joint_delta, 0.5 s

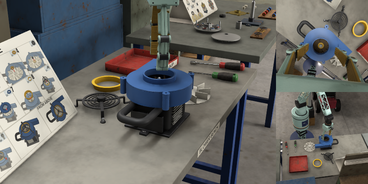R joints 3 29 111 -1 39 -7, 724 -46 212, 1 -1 -100, 7 -100 1, 123. Torso joints 104. Base. Camera 817 1106 603, -3 -92 -40, -100 3 0

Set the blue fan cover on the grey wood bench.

R500501498512509489500 B500500500
